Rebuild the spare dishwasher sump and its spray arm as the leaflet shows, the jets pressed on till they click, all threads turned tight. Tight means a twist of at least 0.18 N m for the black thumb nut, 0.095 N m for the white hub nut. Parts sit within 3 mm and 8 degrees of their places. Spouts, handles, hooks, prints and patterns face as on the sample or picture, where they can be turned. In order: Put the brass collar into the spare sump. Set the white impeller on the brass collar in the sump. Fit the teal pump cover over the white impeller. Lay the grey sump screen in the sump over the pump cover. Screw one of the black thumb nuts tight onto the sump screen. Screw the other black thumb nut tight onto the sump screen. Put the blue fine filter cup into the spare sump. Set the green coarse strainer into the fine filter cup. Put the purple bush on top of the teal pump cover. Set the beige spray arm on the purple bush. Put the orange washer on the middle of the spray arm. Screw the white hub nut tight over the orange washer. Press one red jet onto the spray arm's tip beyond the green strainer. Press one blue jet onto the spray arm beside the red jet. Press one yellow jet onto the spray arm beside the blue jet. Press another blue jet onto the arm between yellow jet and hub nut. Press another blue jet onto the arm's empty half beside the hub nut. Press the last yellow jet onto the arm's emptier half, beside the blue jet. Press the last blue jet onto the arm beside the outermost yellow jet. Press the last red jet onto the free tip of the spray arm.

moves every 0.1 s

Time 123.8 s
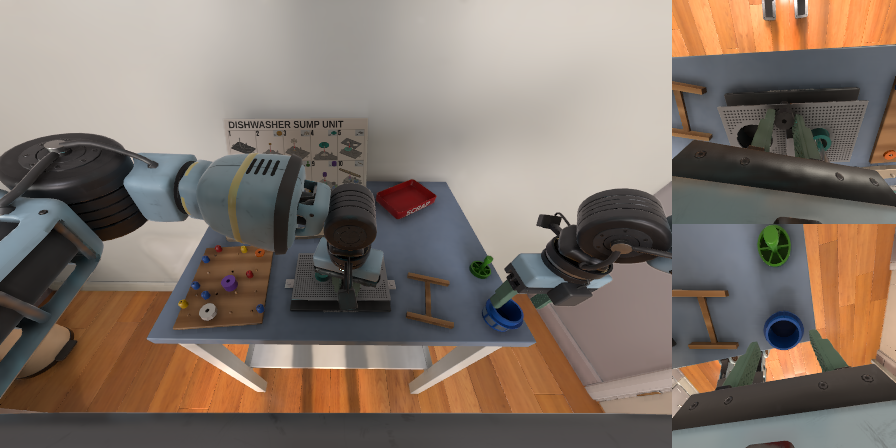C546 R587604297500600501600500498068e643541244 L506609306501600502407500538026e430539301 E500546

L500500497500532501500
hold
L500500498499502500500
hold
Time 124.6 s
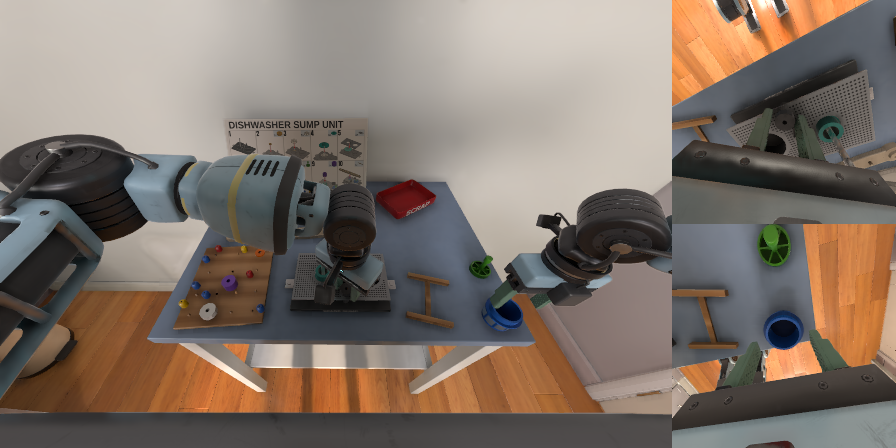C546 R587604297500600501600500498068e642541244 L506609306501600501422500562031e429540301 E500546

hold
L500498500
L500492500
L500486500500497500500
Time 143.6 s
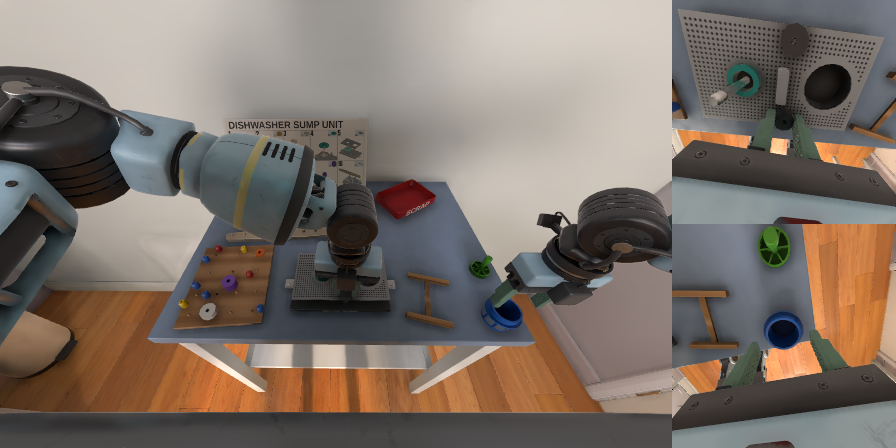C546 R587604297500600501600500498068e642541244 L506610306500600499597500477025e434526300 E500546

L500500499499555501500
L500499499500555500500
L500499499500554500500e498505501
L500499499500554500500
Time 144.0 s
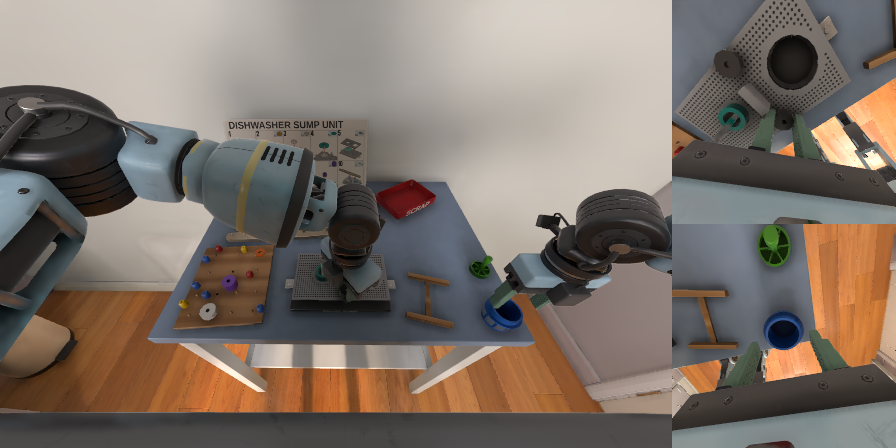C546 R587605297500600501600500498068e642541244 L506610306499600499559500419025e434529300 E500546

L500499498499555500500e499505501
L500499498499555500500
L500499498500554500500e499502500
L500499498500554500500
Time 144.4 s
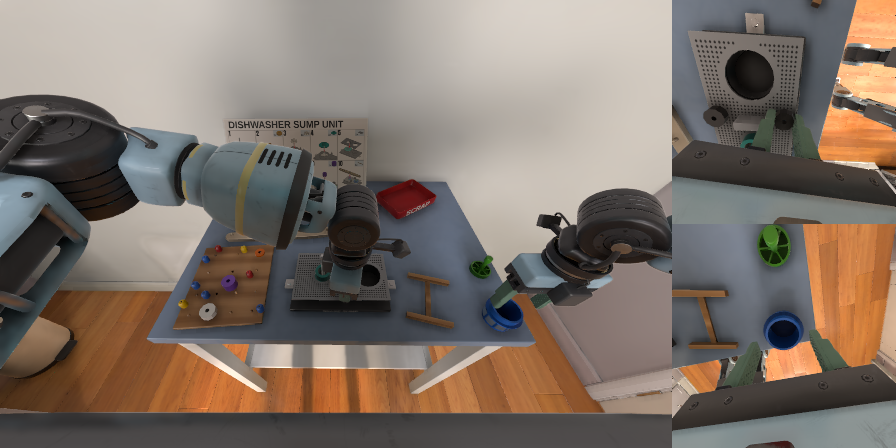C546 R587604297500600501600500498068e642541244 L506610306499600501472501404025e433531300 E500546

L500499498499551500500
L500499498499532500500
hold
hold
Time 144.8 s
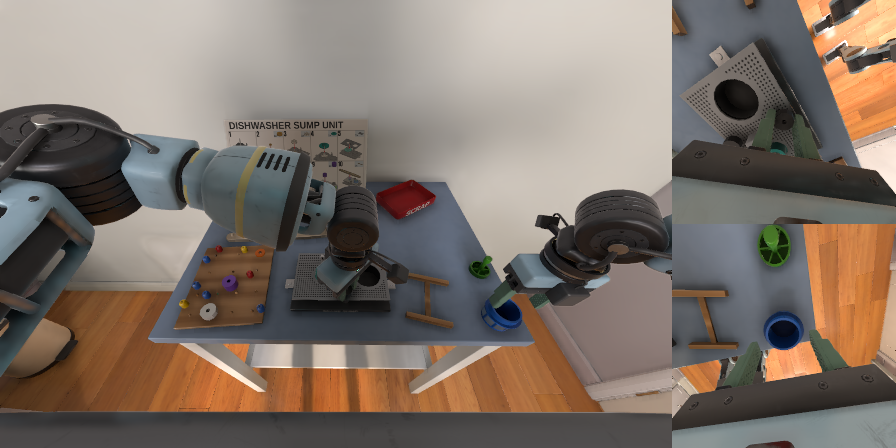C546 R587605297500600501600500498068e642541244 L506611307499600501431500427025e432533301 E500546

L500499498500501500500
hold
L500499498500503500500
L500499498499513500500
L500499498499522500500e500498500
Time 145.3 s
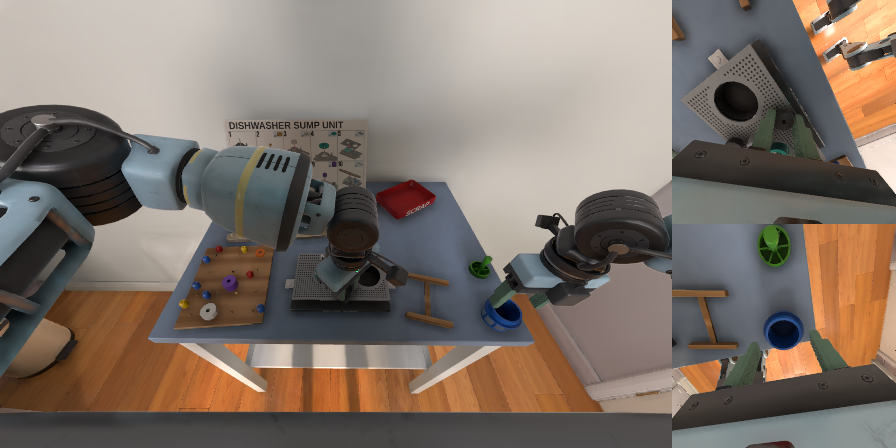C546 R587605297500600501600500498068e642541244 L506611307499600502426500433025e432533301 E500546

L500499498500517500500
L500499498500508500500
hold
hold
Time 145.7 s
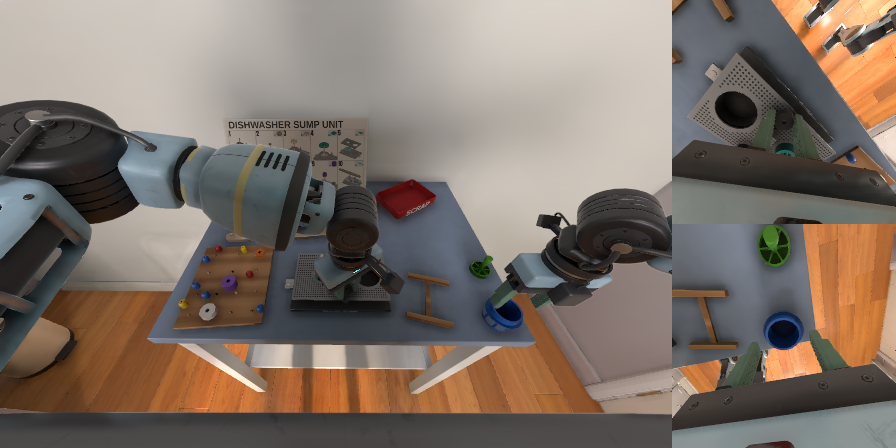C546 R587604297500600501600500498068e642541244 L506610306499600502417501445025e432532301 E500546

R500509500 L500499498499501500510
R500518500 L500499498499501500506
R500520499
R500517500 L500499500500500500500
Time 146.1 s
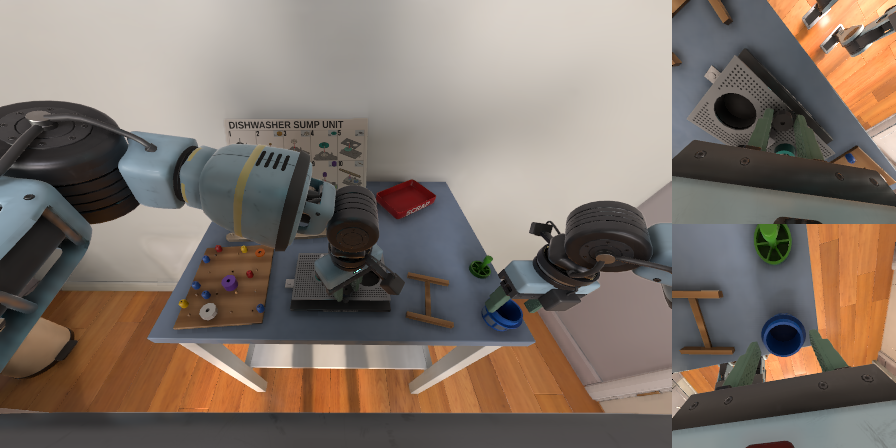C546 R587609297500600501600500498068e642542245 L506610306499600501416500446031e432532301 E500546

R500510500 L500500500
hold
hold
R500500500
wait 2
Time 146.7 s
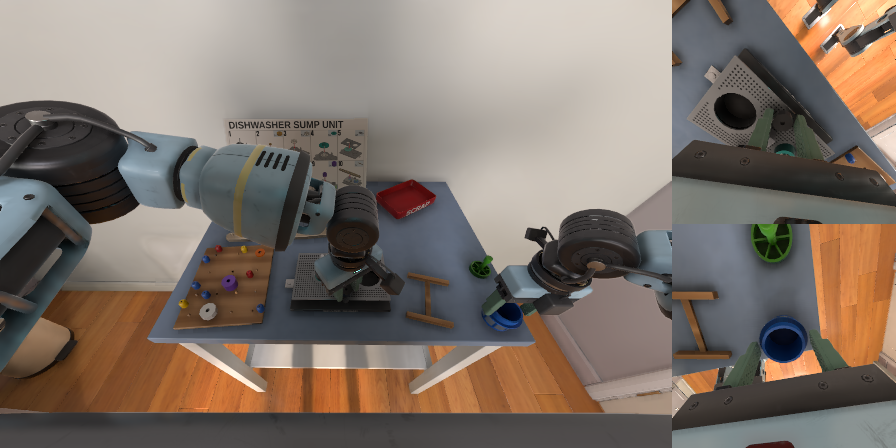C546 R587613297500600501600500498068e642543245 L506610306499600501416500446031e432532301 E500546

R500490500 L498488500500498500500
R500480500 L495475501500495500513
R499479500 L484466503500490500500
R500484500 L473466503500485500500
